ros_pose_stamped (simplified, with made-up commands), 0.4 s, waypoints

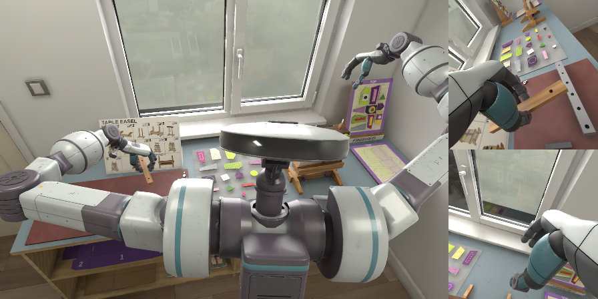R 847 -463 535, -5 33 -94, 99 16 0, 76, tips 21 10 153, 30 106 155, 6 106 154. L 597 502 163, -4 -2 -100, -45 89 0, 21, tips 22 -39 152, 33 -80 154, 8 -80 154. Base. Camera -312 111 1112, 75 0 -67, 2 -100 2
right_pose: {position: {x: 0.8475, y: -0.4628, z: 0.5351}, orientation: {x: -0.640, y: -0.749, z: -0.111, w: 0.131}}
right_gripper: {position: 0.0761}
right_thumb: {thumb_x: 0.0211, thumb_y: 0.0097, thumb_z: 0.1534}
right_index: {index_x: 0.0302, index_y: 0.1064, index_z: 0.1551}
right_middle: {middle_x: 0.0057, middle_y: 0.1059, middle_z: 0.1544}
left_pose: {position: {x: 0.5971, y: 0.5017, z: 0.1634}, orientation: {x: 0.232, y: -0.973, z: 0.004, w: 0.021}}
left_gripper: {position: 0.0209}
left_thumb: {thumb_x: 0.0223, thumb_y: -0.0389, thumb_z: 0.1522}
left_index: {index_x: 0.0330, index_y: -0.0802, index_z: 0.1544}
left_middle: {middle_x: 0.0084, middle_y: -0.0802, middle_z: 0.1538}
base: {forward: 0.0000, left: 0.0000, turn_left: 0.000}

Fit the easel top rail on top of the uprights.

right_pose: {position: {x: 0.8476, y: -0.4630, z: 0.5348}, orientation: {x: -0.640, y: -0.749, z: -0.111, w: 0.131}}
right_gripper: {position: 0.0760}
right_thumb: {thumb_x: 0.0209, thumb_y: 0.0100, thumb_z: 0.1534}
right_index: {index_x: 0.0301, index_y: 0.1066, index_z: 0.1550}
right_middle: {middle_x: 0.0058, middle_y: 0.1061, middle_z: 0.1545}
left_pose: {position: {x: 0.6256, y: 0.3576, z: 0.2187}, orientation: {x: 0.305, y: -0.952, z: 0.011, w: 0.027}}
left_gripper: {position: 0.0065}
left_thumb: {thumb_x: 0.0233, thumb_y: -0.0529, thumb_z: 0.1481}
left_index: {index_x: 0.0322, index_y: -0.0724, index_z: 0.1523}
left_middle: {middle_x: 0.0081, middle_y: -0.0725, middle_z: 0.1508}
base: {forward: 0.0000, left: -0.0002, turn_left: 0.000}
